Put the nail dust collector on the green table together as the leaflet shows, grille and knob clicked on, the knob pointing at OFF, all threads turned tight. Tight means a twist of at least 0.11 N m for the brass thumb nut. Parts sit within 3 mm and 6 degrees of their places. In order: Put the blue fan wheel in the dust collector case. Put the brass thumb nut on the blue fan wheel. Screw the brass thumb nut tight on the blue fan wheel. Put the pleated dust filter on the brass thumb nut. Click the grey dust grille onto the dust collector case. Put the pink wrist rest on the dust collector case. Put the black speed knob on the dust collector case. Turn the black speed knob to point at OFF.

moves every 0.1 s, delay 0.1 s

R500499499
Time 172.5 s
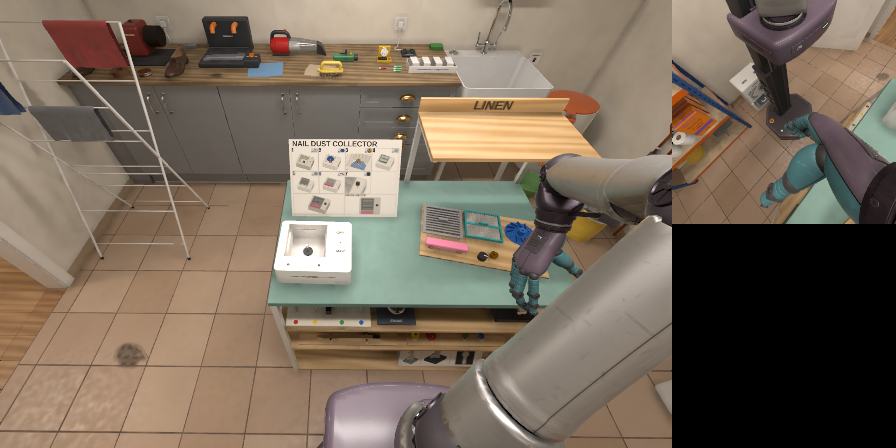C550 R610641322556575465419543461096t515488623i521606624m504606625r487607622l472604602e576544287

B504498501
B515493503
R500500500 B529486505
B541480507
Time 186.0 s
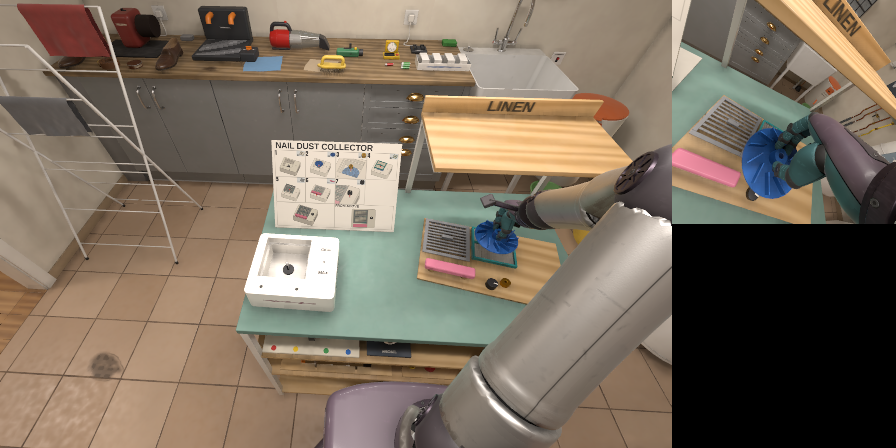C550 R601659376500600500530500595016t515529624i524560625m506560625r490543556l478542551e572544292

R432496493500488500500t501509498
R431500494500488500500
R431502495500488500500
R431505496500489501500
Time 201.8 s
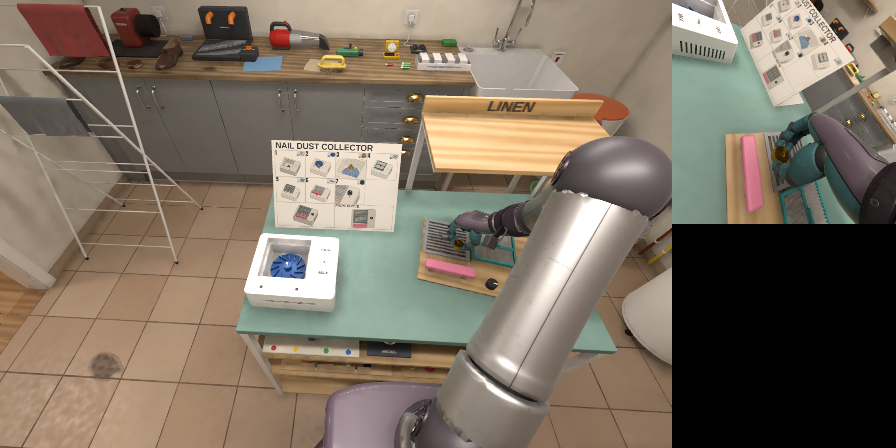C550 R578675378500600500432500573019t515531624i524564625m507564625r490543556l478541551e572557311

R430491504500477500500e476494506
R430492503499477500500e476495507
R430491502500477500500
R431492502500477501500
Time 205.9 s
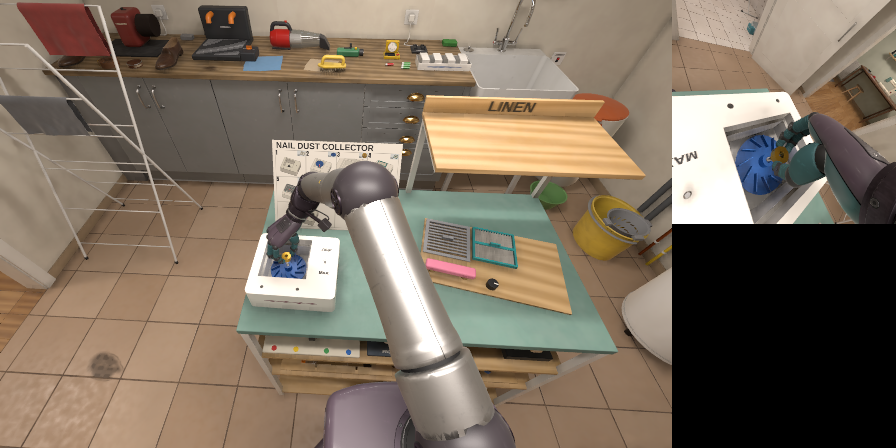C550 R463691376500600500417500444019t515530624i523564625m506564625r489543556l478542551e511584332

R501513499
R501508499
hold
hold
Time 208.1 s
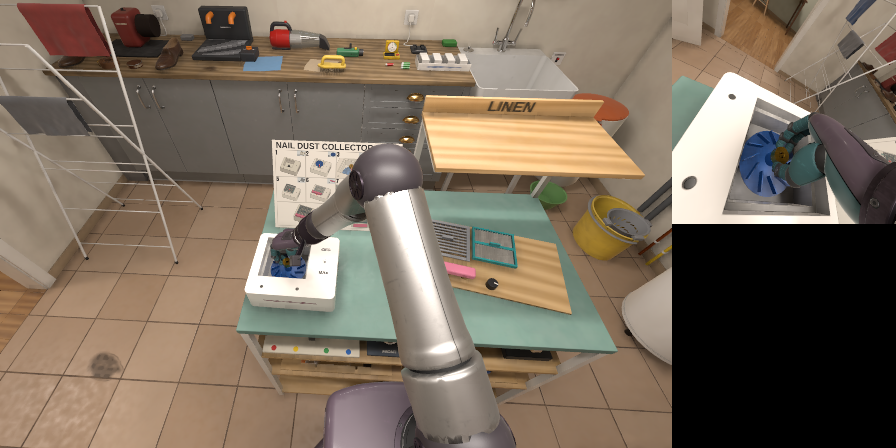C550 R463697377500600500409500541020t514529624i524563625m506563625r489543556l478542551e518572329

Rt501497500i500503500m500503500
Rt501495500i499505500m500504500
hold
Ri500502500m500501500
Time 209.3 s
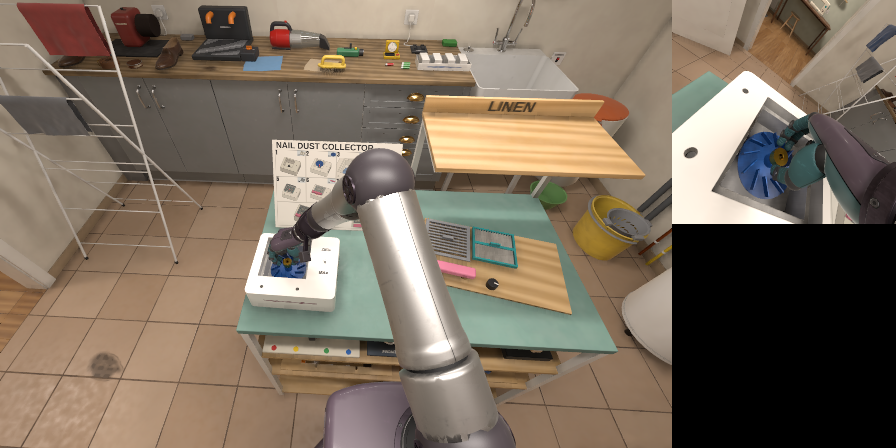C550 R462697377499600501401499484030t515524625i524569625m506569626r490541564l478539558e514578330

R505500499500432499500
R504500499500431499500r500499501e465554506
R503499499500436499500e459555501
R501499498499446499500e461551496
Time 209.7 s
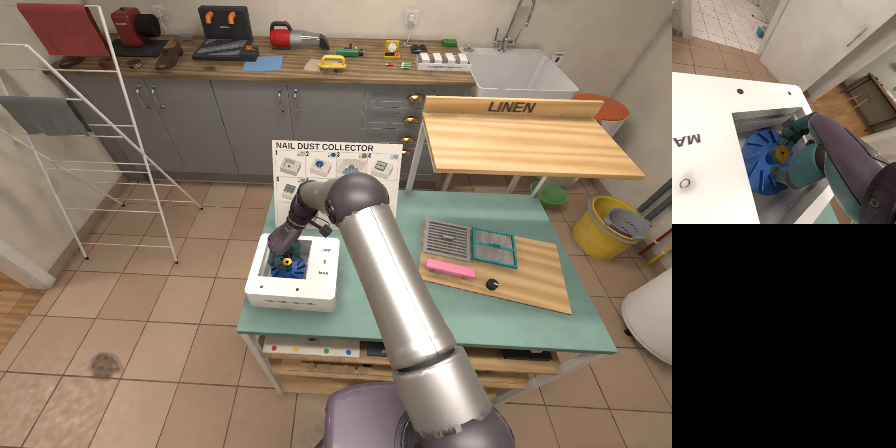C550 R463697377500600501434501425030t515524625i524569625m506569626r490540566l479539559e505594333

R500498497499462500500t500506500i500497501m500494500
R500499498
R500499498500493500500t500505500i500495500m500494500
R501500499500500500500t500500499i500493499m500499499
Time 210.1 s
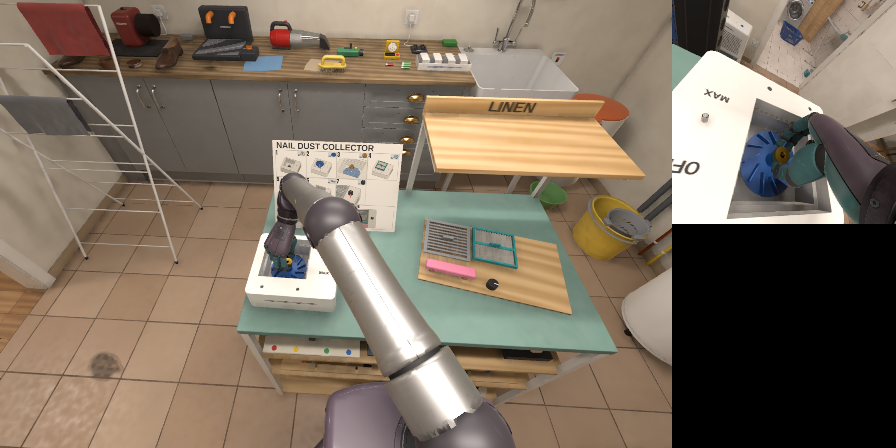C550 R463697376500600500462500407022t515528625i524565626m506565626r490540566l479539559e499602332

R501500499500508500500
R501500499500520500500t500506498i500498499m500496498
R501499499500535500500t501514497i499497499m500493498r500500498l500501498
R501499499500550500500t502516496i499495498m500492497r500500497l501500497
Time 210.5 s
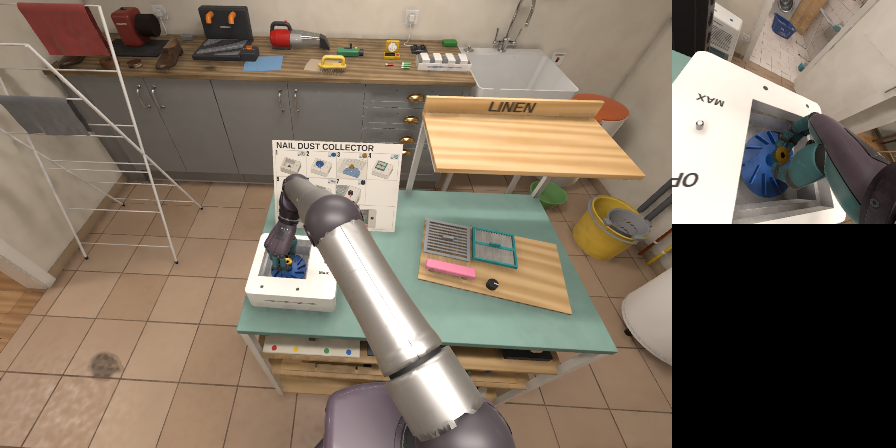C550 R463698376500600500439500421019t515529624i524563625m506564625r490540565l478539558e500598332

R500499499500560501500t502514497l501501497
R500498499500566501500i499494498r500500497l501501497
R500498499500567500500t501516496i499493499m500492498r500500497
R500498499500567500500t501518494i498493498m500492497l500500498
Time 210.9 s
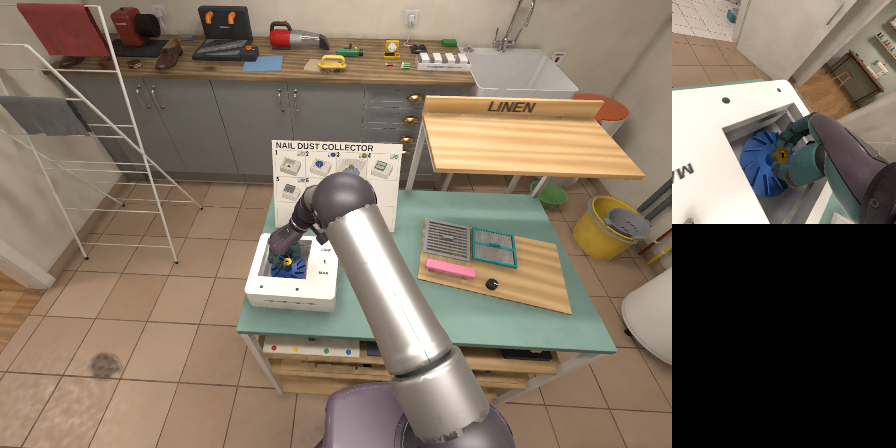C550 R463698376500600499403500476019t516529624i524563625m506563625r490540561l479540555e504582328

R501499499501562500500t501520494i498492498m499491497r500501497l500500498
R501499499501553500500l500500498
R502499499500538499500t501511498i500496499m500496499r500500499l500500499
R502499499500522499500t500499500i501500500m501500500r500499502l500500501
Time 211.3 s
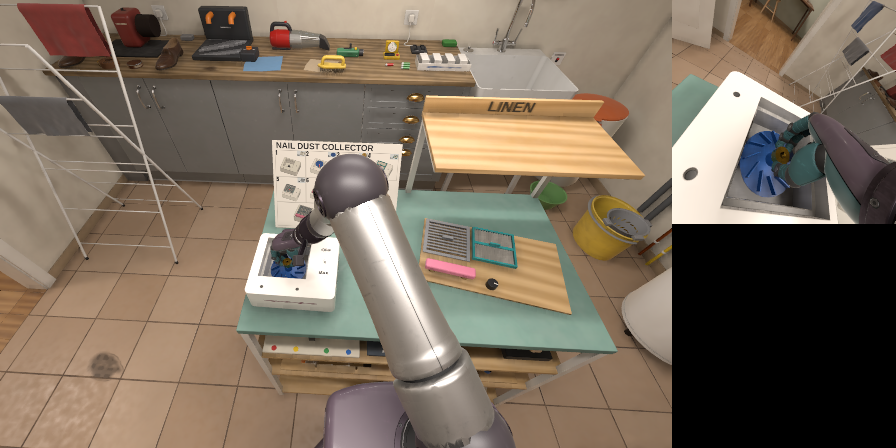C550 R463697377500600499410500543019t515529625i524563626m506564626r490541559l478540553e505572323

Rt500497500i500502500m501502500
R501499499501503500500t500495500i499504500m500503500
Rt500495500i499506500m500505499r500500502l501500502
Rt500498500l500500502
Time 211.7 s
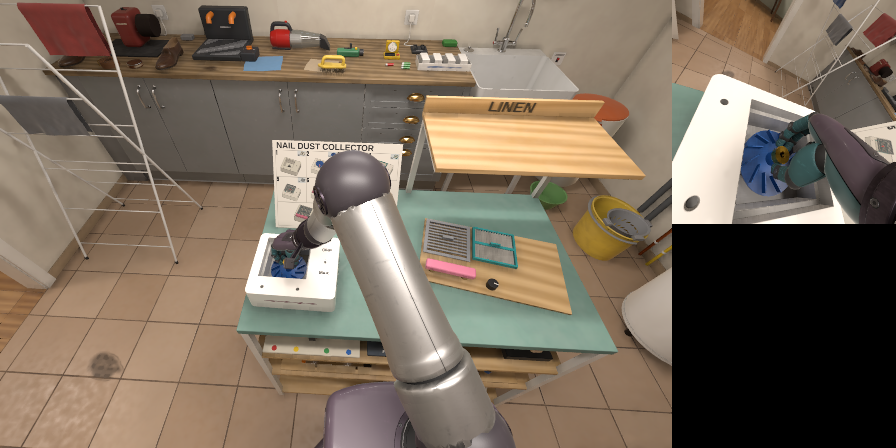C550 R463697376500600500412500547028t515524625i524567626m506567626r490540561l478540555e506571323

Ri500502500r500500502l500500503
Rr500500502
R501499499500498500500r500500502
R501499500500488500500r500500502l500500502
R500499500500474500500r500500502
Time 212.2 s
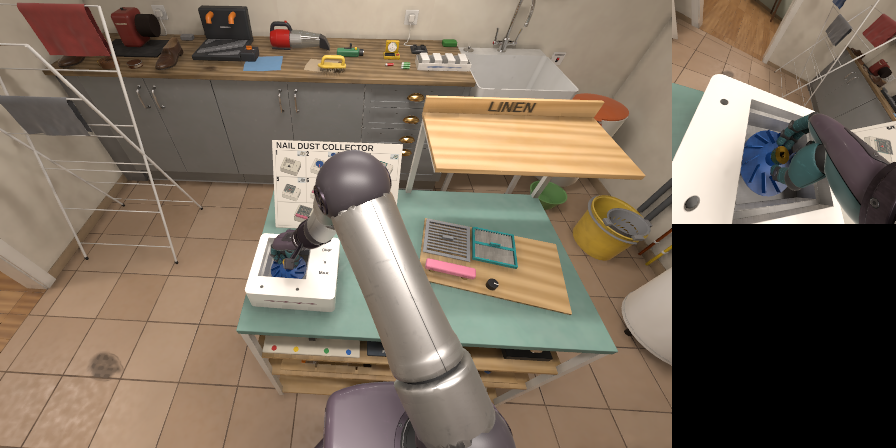C550 R463697376500600500411500546031t515524625i524569626m507570625r490540564l478540558e506571323

R500499499500457500500
R501500498500443500500l501499501
R503500498500435500500
R504500498499432500500
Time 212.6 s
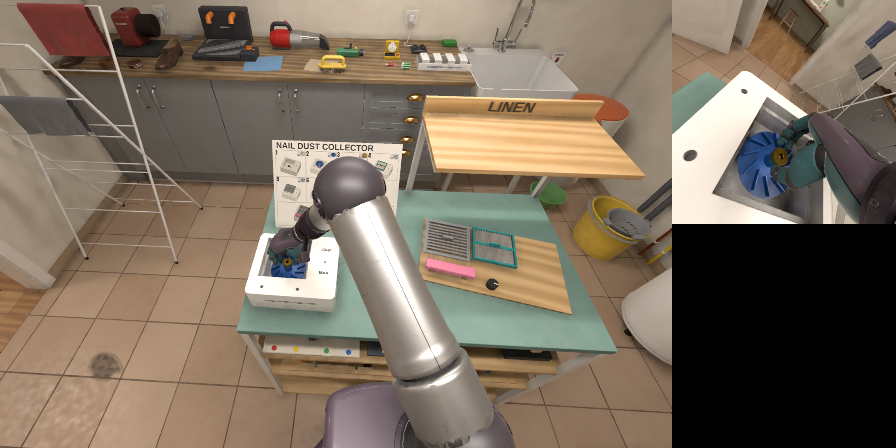C550 R462697377500600501401500486031t515524625i524569626m507570625r490540566l479539560e504580327

R504500499499431499500
R503499499499433499500
R502499499500441500500
R502499498500453500500t500506500i500494500m500495500
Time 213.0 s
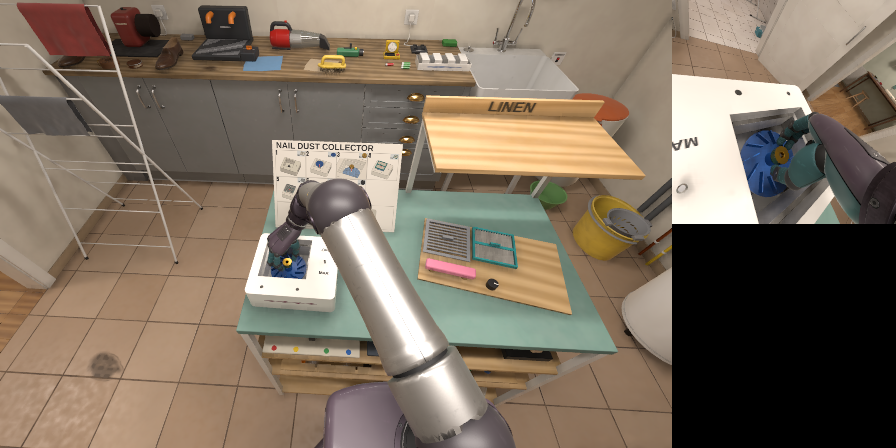C550 R463697376500600500440500420031t515524625i524569626m507570625r490540566l479539560e500596331

R501499498500472500500
Rt500506500i500494500m500495500
R501499499499498500500t500500499i500494499m500498500
R501500499500503500500t500505498i500497499
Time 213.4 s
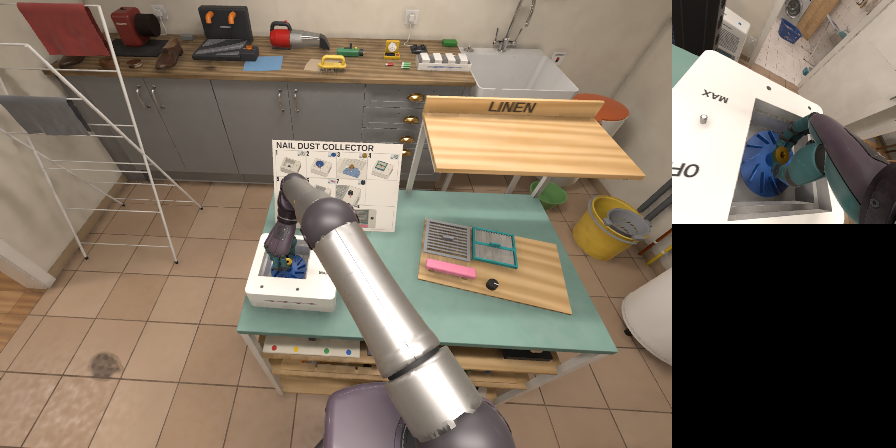C550 R463697376500600500461500408022t515528625i524564626m507566625r490540566l479539560e498602332

R501500499500514500500t501512497i499495498m499496498r500501498l500500498e507491502
R501499499500528500500t501519495i498492498m499492497r500500497
R501499499500545500500t502519494i498491497r500500497l501500497
R500499499500557500500i498490497m500492497r500500497
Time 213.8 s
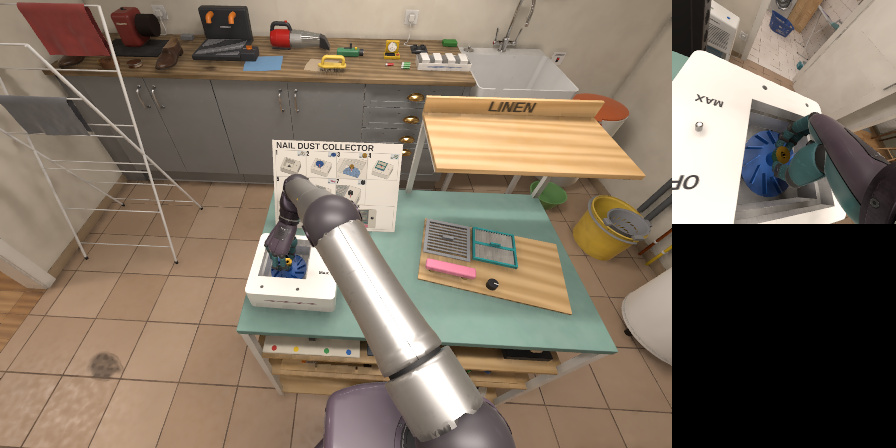C550 R463698376500600500437500422019t515530624i524563626m506565625r490540563l479539557e500596331

R500499499500565500500r500500497l501501497
R500498499500568501500m500492497r500500497e513452485
R500498499501569501500r500500497l500500498
R500498500501568500500r500501497l500500498
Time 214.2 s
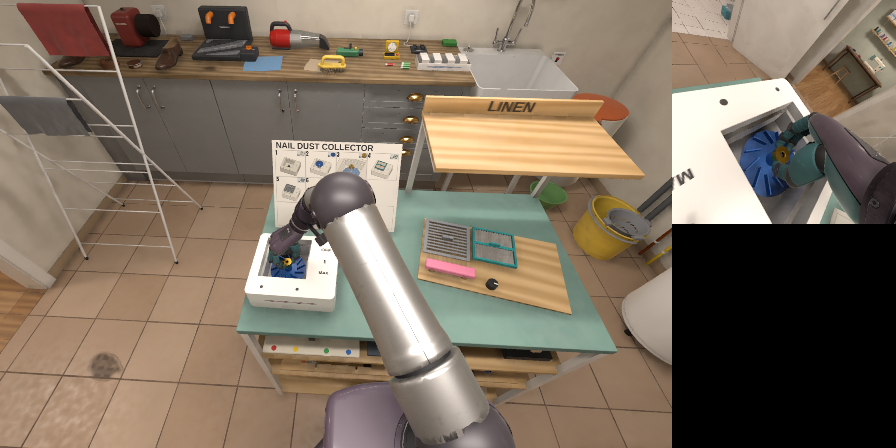C550 R463697376500600500402500479019t516529624i524563625m506563625r490540560l479540555e504579327

R501498500500559500500
R501498500500548500500e510478492
R501498500500540500500t501520494m500494498r499501498l500501498
R501499499500537499500e491489488
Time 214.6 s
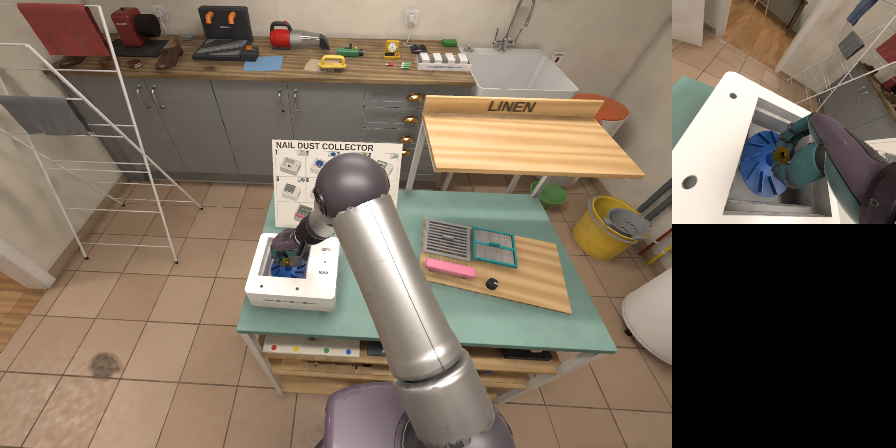C550 R463698377499600500411500545019t516529624i524562625m506563625r490541558l479540553e507571324

R501500498500537499500e460494472
R501499499500539499500r500502499l500501499
R501499499501542499500
R502499500501549499500
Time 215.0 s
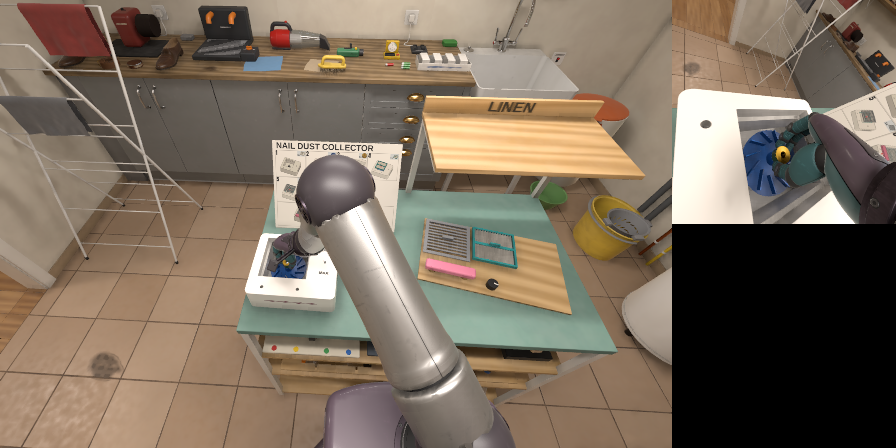C550 R463698376500600499445501583019t514530624i524563625m506564625r490543556l478542551e492570313

R502499500501558499500
R502499500501565499500
R502499500501569500500e443542444
R501499500501570500500
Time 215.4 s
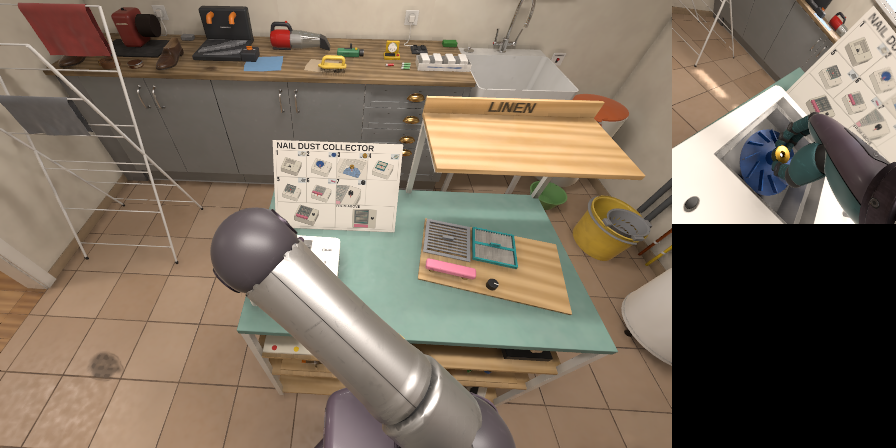C550 R464698377500600499514501599019t516530624i524563625m506564625r490543555l478542551e470579292

R502499500501570499500e472545482
R502499499501569498500
R502499499500569498500
R502499499500570499500
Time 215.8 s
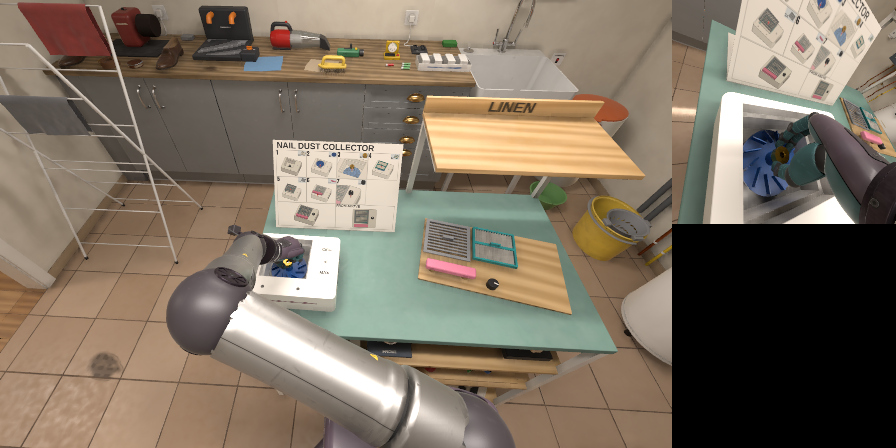C550 R463698377499600500576501565019t516529624i524563625m506563625r490543555l478542551e463593289

R502499499500569499500t500519494
R502499499499561499500
R503499499499550500500t500516495i499492497m500494497
R503499499499534500500t501507498i499497499m500497499
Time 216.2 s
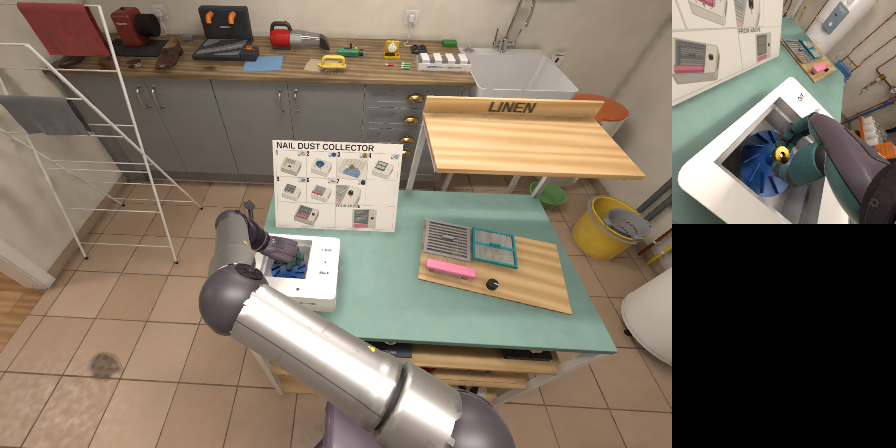C550 R463698376500600501600500494019t515530624i524563625m506564625r490543555l478542551e468607304

R503499499499519500500t501499500i500501500m500501500
Rt501498500i500503500m500503500
Rt500497500i500505500m500505500
Rt500497500i500504500
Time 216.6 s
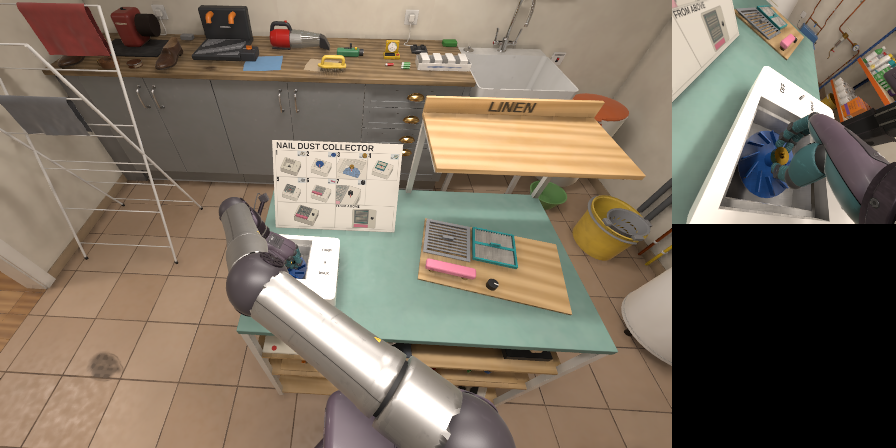C550 R463698376500600500596500471024t515526625i524565625m506566625r490543555l478542551e470610309

R501499500i500503500
Rt500499500i500502500r500499501l500500501
Rr500498504l500499503
R501499499501495500500r500497505l501497504
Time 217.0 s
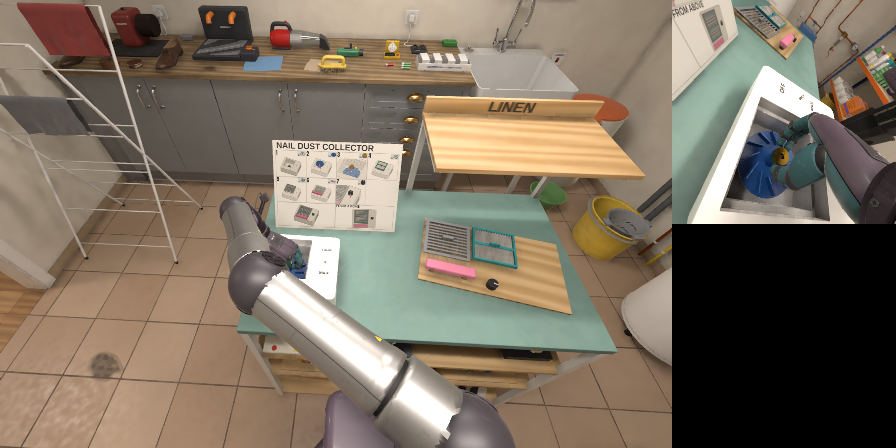C550 R463698376500600499596500471030t515524625i524569625m506569625r490542557l478541552e470610309

R501499499501484500500r500499506l500499504
R501499499500469500500t500501500m500501500l500500502
R501499499500452500500r500500502l500500502
R501499499500439500500r500500502
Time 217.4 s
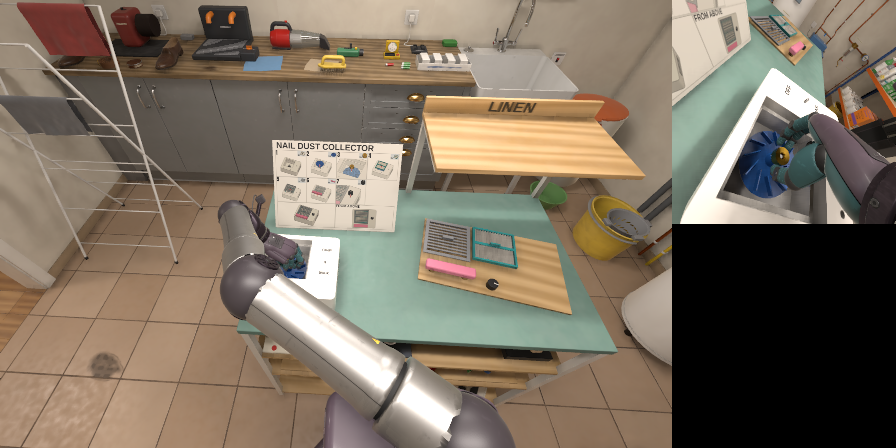C550 R463698377500600500600500493030t515524625i524569625m506569625r490541563l478540556e466604301

R501498498501432500500r500500502l501500502
R501498498501430500500r500500502
R501498498501429500500r500500502l500500502
R501498498501429500500
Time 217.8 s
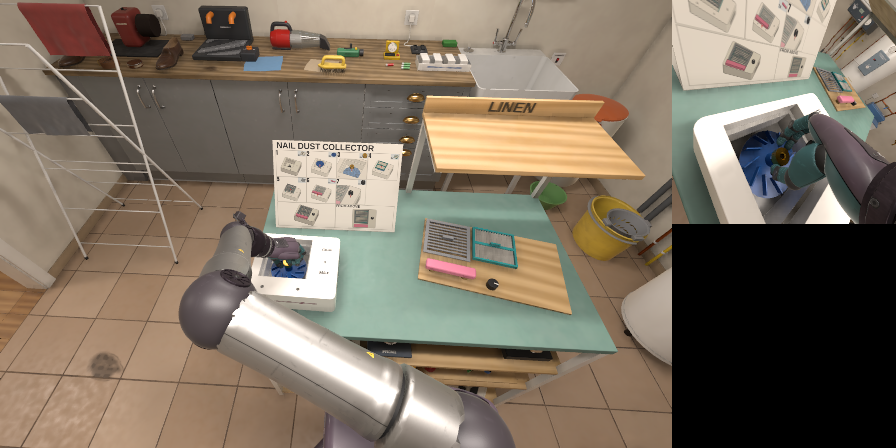C550 R464698377499600500576501565030t515524625i524569625m506570625r490540565l479540558e463590288

R501499497501429500500
R501499497501430500500l501500501
R500500497500429500500
R499499498500433501500e569466565
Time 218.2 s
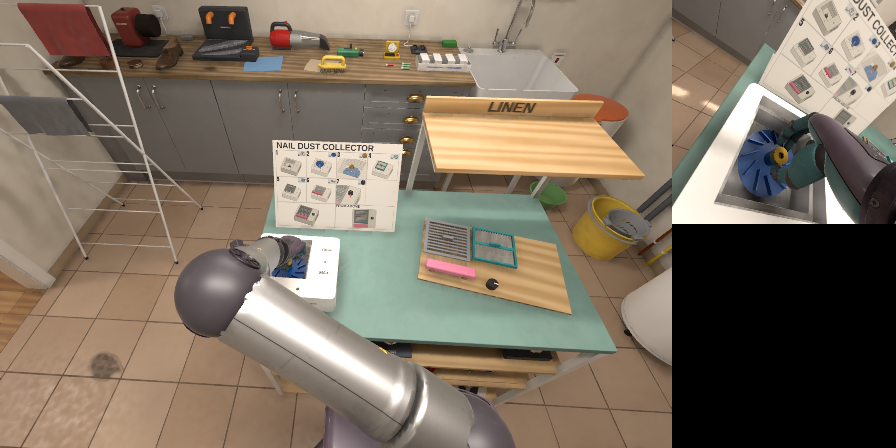C550 R464698377501600499503501600030t515524625i524569625m506570625r490540566l479539559e474576297

R499497498501442502500
R499496498500452503500
R499497498500458502500
R500496500500462502500
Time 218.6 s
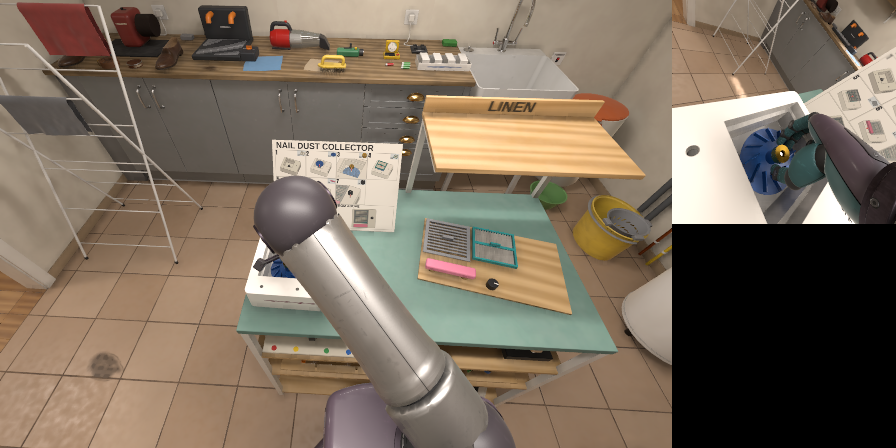C550 R463698376501600499441501581030t515524625i524569625m506570625r490540566l479540559e497569316

R501496502501465502500e558505536
R501496502501467502500e526508519
R501498500500468501500e497510506
R502499499499465500500
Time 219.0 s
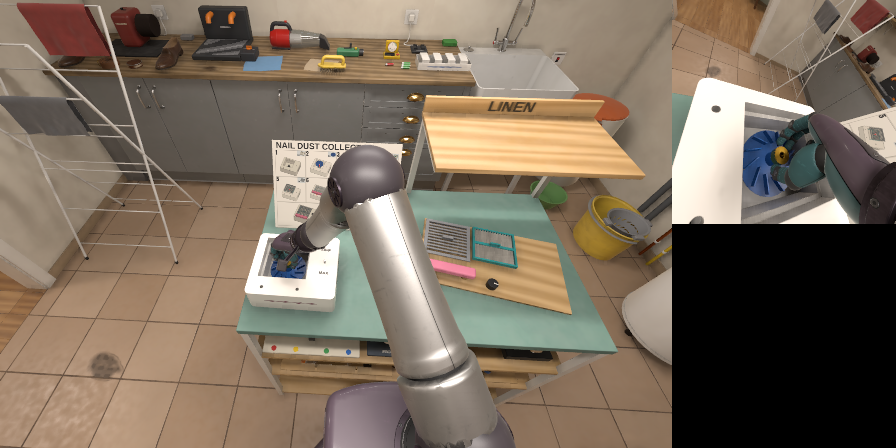C550 R462697377500600501413499549030t515524625i524569625m506570625r490540566l479540559e509571325

R502499499499454500500
R502500499500442500500
R503500499500434500500
R503500498500431499500
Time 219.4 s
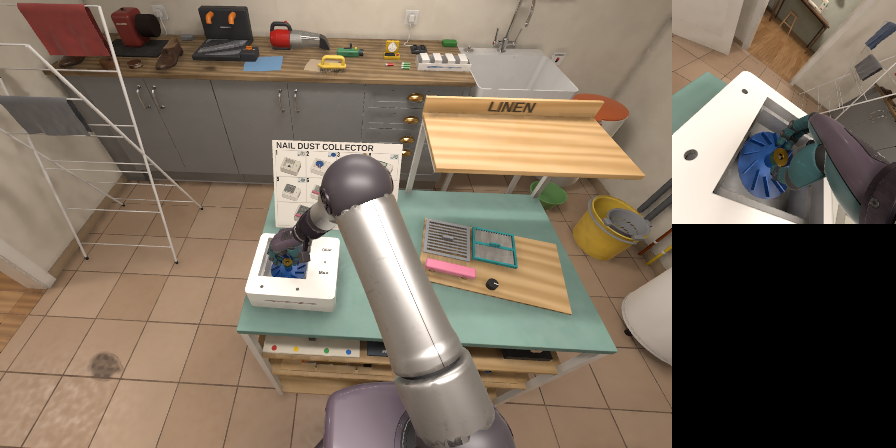C550 R462697377499600501401499485030t515524625i524569625m506570625r490540566l479540559e506580328

R504500499500430499500
R503499499500433499500
R503499499499443500500
R501499499499456500500t500506500i500495500m500495500e483542501
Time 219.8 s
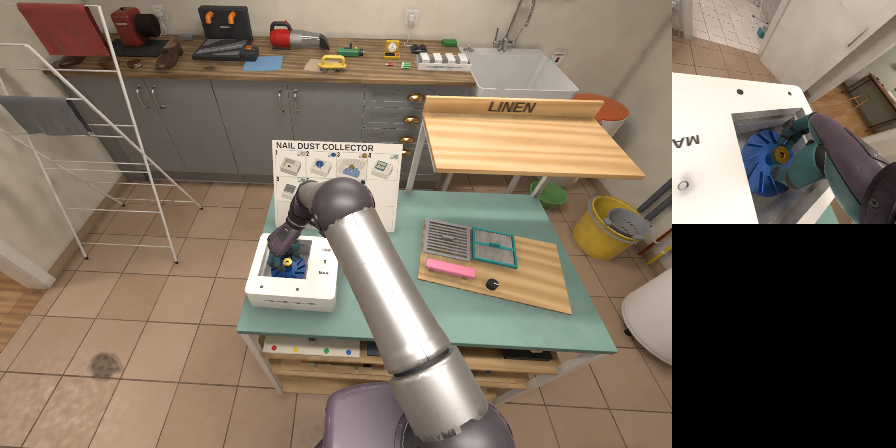C550 R463698376500600501434501424030t515524625i524569625m506570625r490540566l479540559e501596332

hold
Rt500505500i500495500m500495500
R501500499500499500500t499500500i500495500m500498500
R501500499500505500500t500503499i500499500m500499500
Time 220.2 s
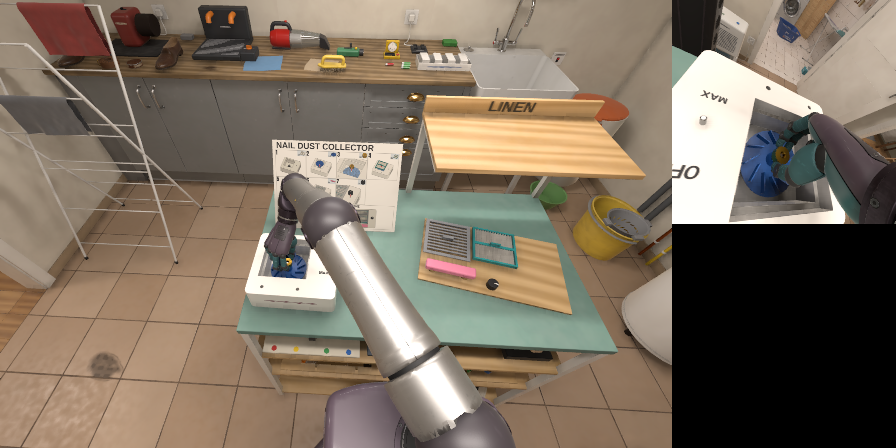C550 R463697376500600500459500409022t515528625i524564626m506566626r490540566l479540559e498602332

R501500499500517500500t500510497i499497499m500496498r500500499l500500499
R500500499500531500500t501517495i498494498m500493497r500500497l500500497
R500499499500547500500
R500499499500559501500t501513496r500500497l501500497
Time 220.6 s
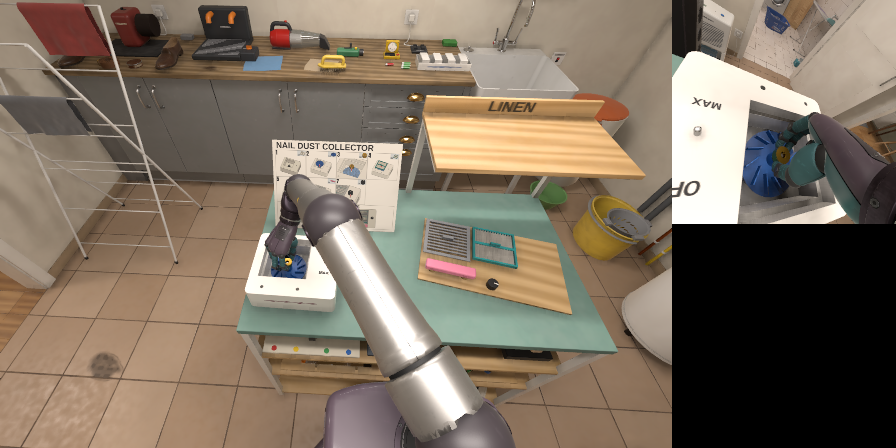C550 R463698376500600500433500426020t515530624i524563625m507565625r490540564l479540557e500595331

R500499499501566501500m499494498r500500497
R500498499501569500500t500514496i499494498m499493498r500500497l500501498
R499498500500570500500t500517495i499493497r500500497l500500498e509456482
R500498500500567500500t500519494i499492497m500493497r500500497l500500498
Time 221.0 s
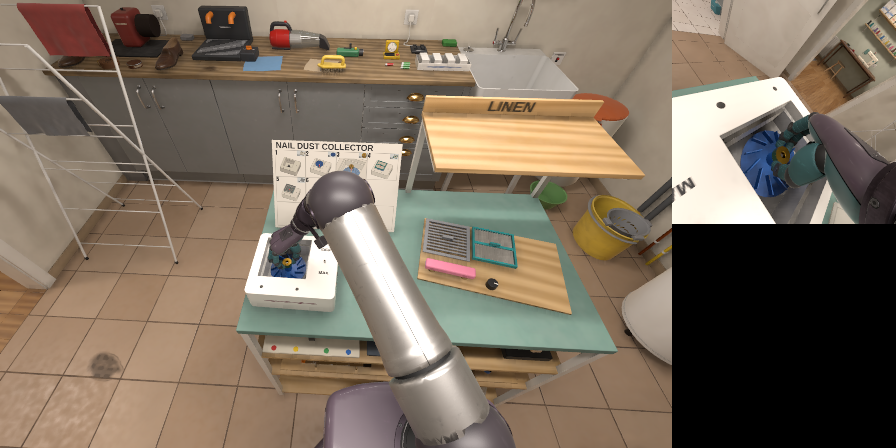C550 R463698376500600500401500485019t516529624i524563625m506564625r490540561l479540555e503579326

R501498501500558500500i499493498l500501498
R501498501501548500500r500501498l500501498e510479492
R501499500501542499500e498486489
R502499499500542499500e469492475
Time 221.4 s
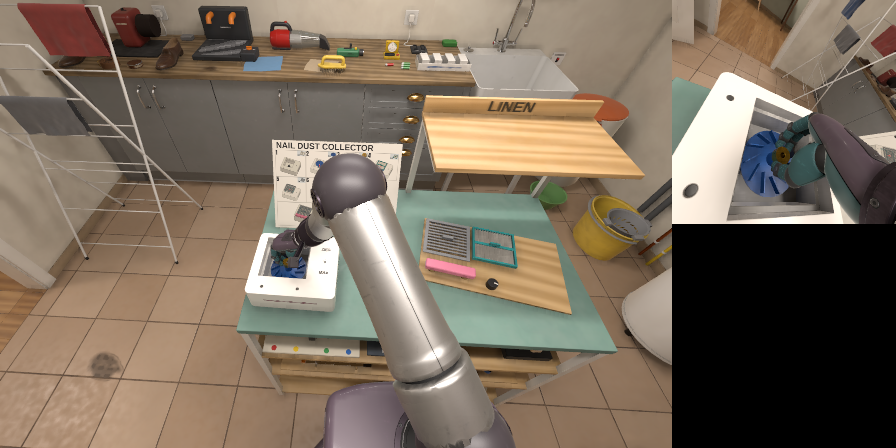C550 R463698377499600500414500550019t516529624i524562625m506564625r490541558l479541552e505571322

R502499499500543499500r499501499l500501499e442498459
R501499500501545499500t500517495
R502499500501551499500m499492497r500501499
R502499501501559500500t501518495m499491497r500501499
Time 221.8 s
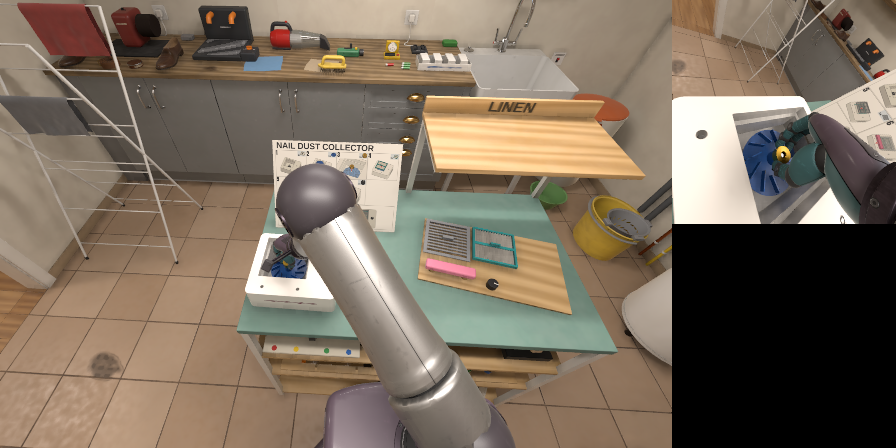C550 R463698376500600499450501587019t515530624i524563625m506565625r490542557l478542551e486571308

R502499501501566500500
R502499500501569499500t500518494r500501499e446539446
R502499500501570499500t499518494m500493498
R502499500501570499500
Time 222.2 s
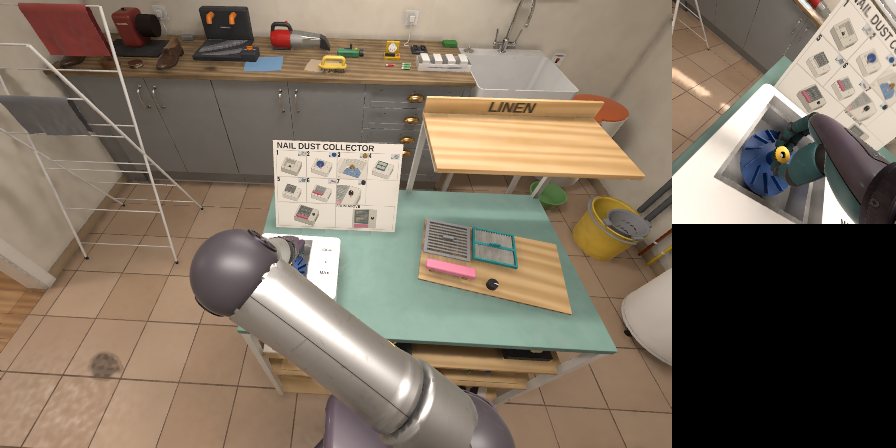C550 R464698377499600499524501597019t517530624i524563625m506564625r490543556l478542551e467582290

R503499499501569499500
R502499499500569499500
R503499499500569499500
R503499499499569499500
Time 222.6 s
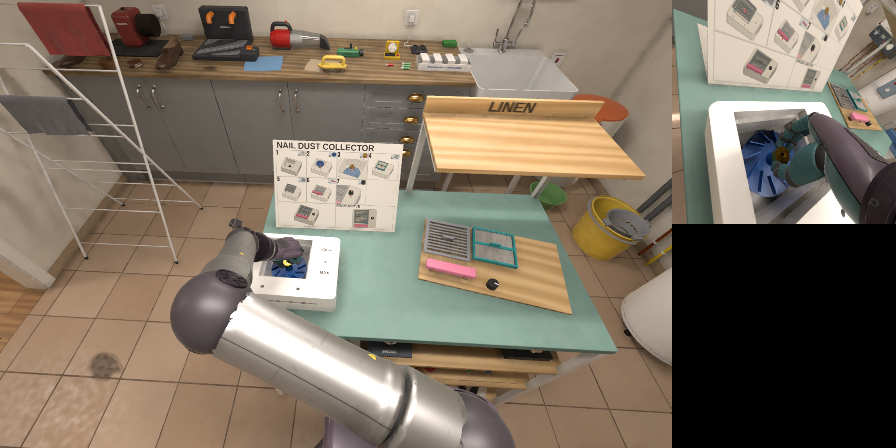C550 R463698377499600501592501539019t516529624i524562625m506564625r490543556l478542551e463597293

R503499498499562499500
R503499498499552499500t499517495i499494498
R503499498499536500500t500508498i499497499m500497499
R503499498499520500500t500499500i500501500m500501500
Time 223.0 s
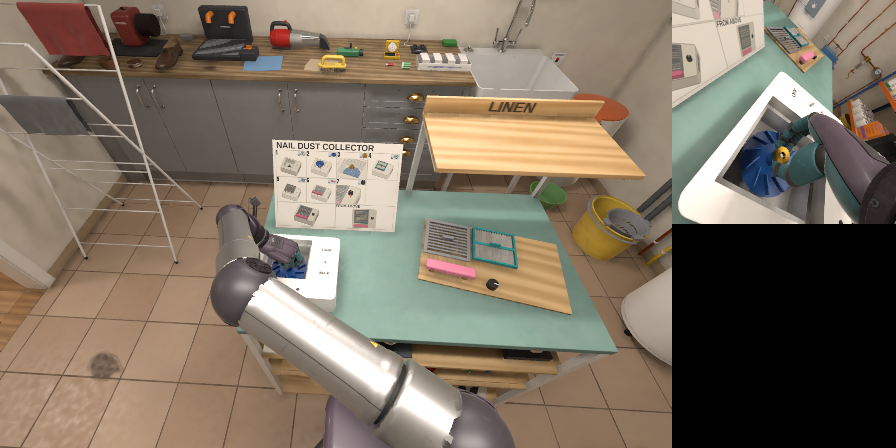C550 R463698376500600501598500481019t516529624i524562625m506564625r490543556l478542551e469608307

R502499498499509500500t500498500i500503500m500503500
Rt500497500i500505500m500505500
hold
hold
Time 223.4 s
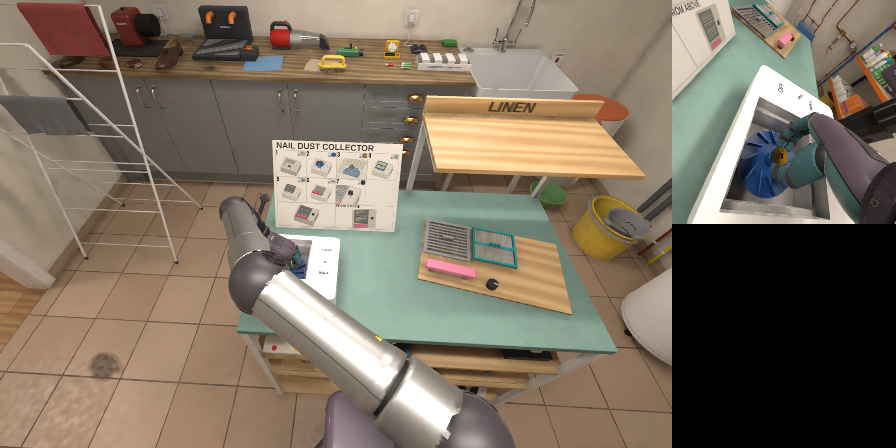C550 R463698376501600500595499469028t516525625i524566625m506568625r490543556l478542551e471610309

hold
R501499500i500501500r500498502l500499502
R501499500501496501500t499500500r500499503l500499503
R501499499501486501500r500498507l501498506
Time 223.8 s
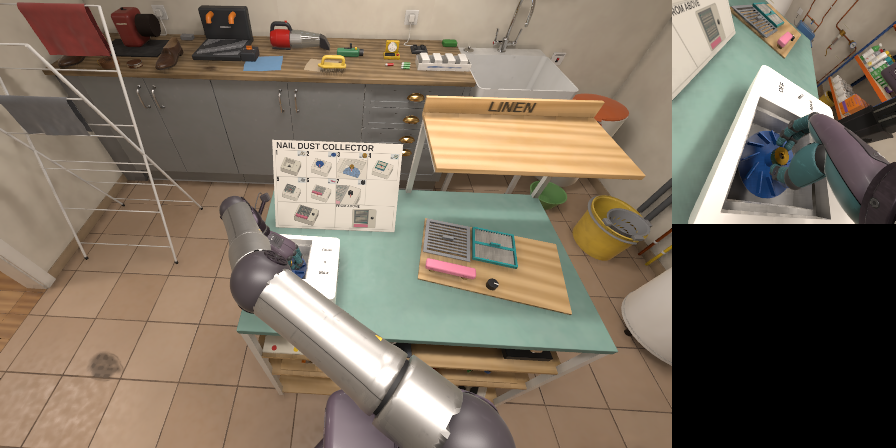C550 R463698376500600500596500471030t516524625i524568625m506569625r490541558l478541553e471610309

R501499499500472500500l500499504
R501498499500456500500i500501500r500500503l500500503
R501499499500444500500r500500502l500500502
R501498498501437500500r500500502
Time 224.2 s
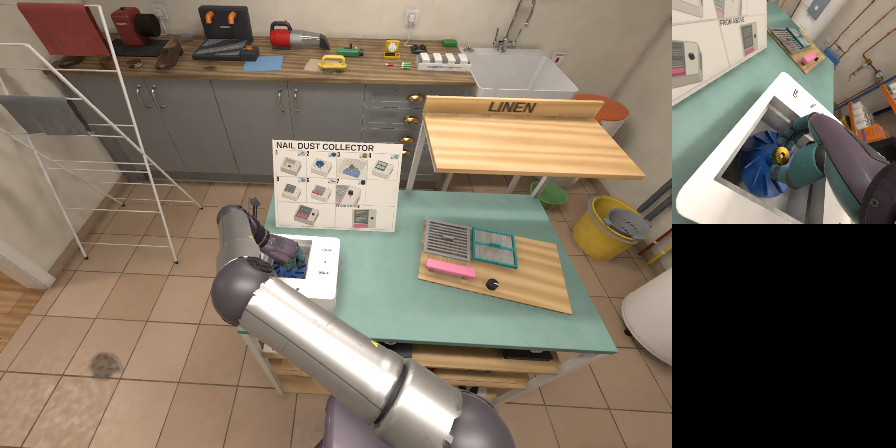C550 R464698377499600499598501522030t515524625i524569625m506569625r490540564l478540558e465602299

R501498498501434500500
R501498498501434500500r500500502l500500501
R501498498501434499500
R501499498501434500500
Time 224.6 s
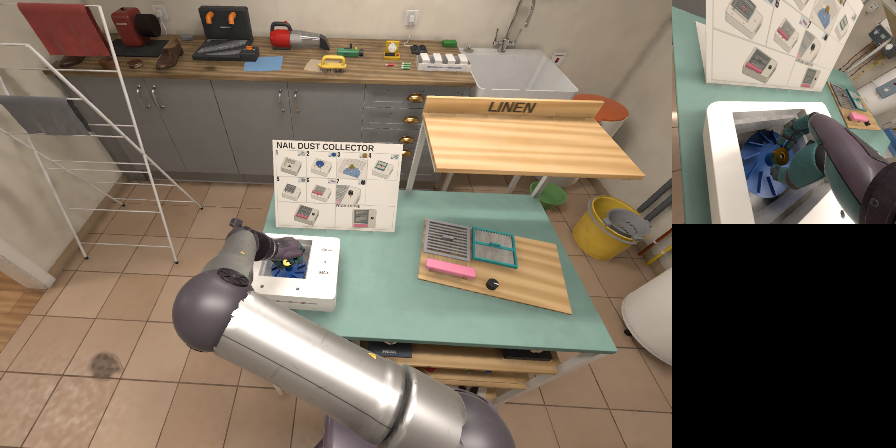C550 R464698377500600499562501578030t515524625i524569625m506569625r490540566l478540559e464588288

R500499497501433500500l501499501
R501499498501433501500
R500498498501434501500
R500498498500437501500e565470562
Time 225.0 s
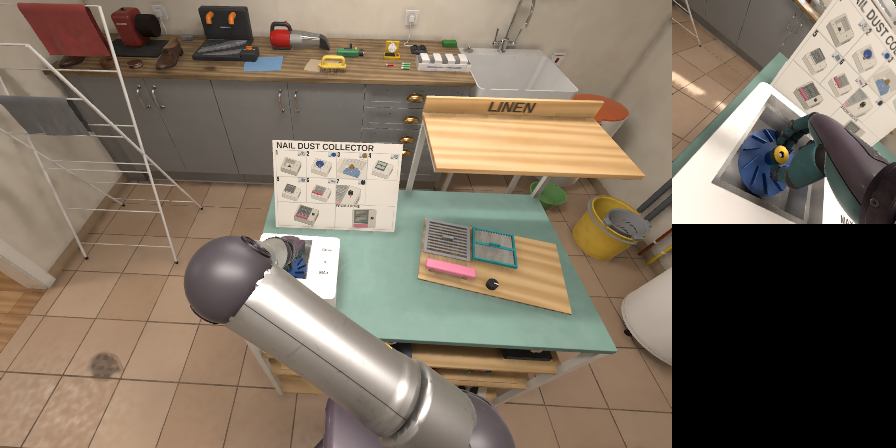C550 R464698377501600499489501599030t515524625i524569625m506569625r490540566l479539560e475575298

R499498498500441501500
R500497498500448502500
R500496499500456502500
R500495501501462502500e564501541
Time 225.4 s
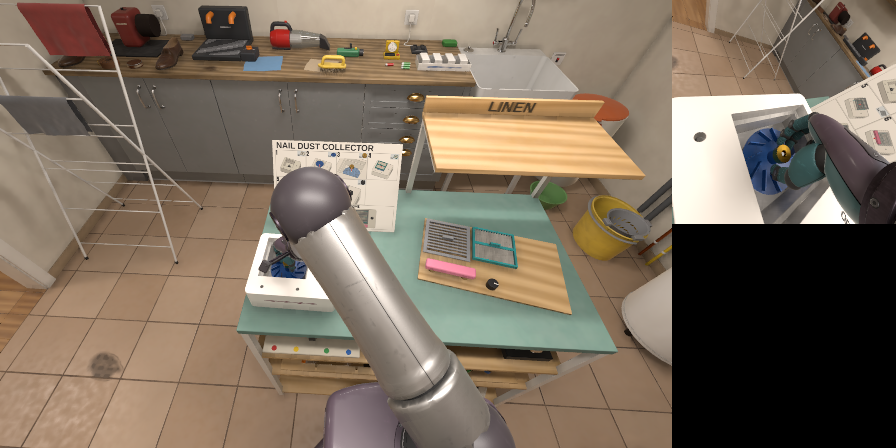C550 R463698376502600499432501573030t515524625i524569625m506569625r490540566l479539560e499569317

R500496502501462502500e532508524
R501498501500454502500e502516512
R502499499499445501500
R503500498499438499500
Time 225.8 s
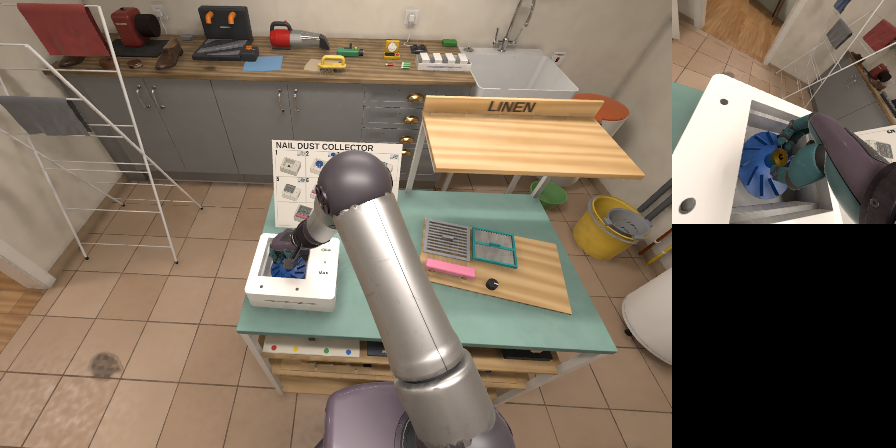C550 R462697377499600501404499529031t516523625i524569625m506569625r490540566l479539560e505573324

R505500499499435499500
R505500499499434499500
R505500499499434499500
R503500499500434500500
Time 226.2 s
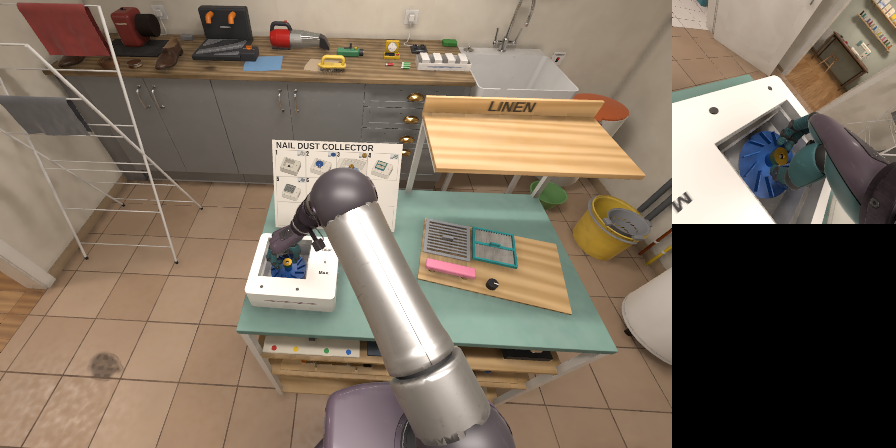C550 R463698376500600500416500446030t515524625i524569625m506569625r490540566l479539560e502586329

R503499500500437500500
R502499500500445500500
R501499499499457499500t500507499i500496500m500495500
R501499499499475499500
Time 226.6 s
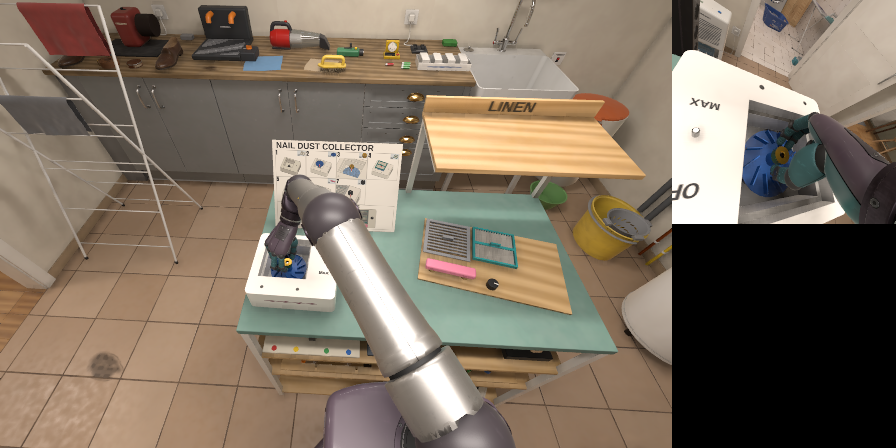C550 R463698376500600500459500409028t515526625i524568625m506568625r490540566l479539560e498602331

R501500499500490500500t500505500i500496500m500495500
R501500499500499500500t500499500i500496500m501500500
R501500499500505500500i500496501m500500499
R501500499500515500500t500502499i499500500m500499499
